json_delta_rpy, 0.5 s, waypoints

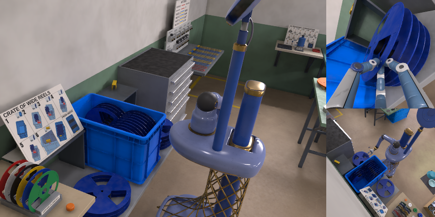R 341 -363 113, 98 0 -19, -19 1 -98, 3, tips 0 -11 148, 7 5 148, -7 5 148. Base. Camera -183 1425 1293, 29 -83 -47, -92 -37 10

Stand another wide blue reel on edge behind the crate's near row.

{"arm": {"position": {"x": -0.3, "y": -1.2, "z": 28.6}, "rotation": {"roll": 0.0, "pitch": 1.4, "yaw": 0.5}, "grip": 0.36, "thumb": {"thumb_x": 0.0, "thumb_y": 36.6, "thumb_z": -30.5}, "index": {"index_x": -39.9, "index_y": -24.1, "index_z": -47.7}, "middle": {"middle_x": 40.7, "middle_y": -24.0, "middle_z": -48.5}}, "base": {"forward": 0.1, "left": 0.2, "turn_left": 0.0}}
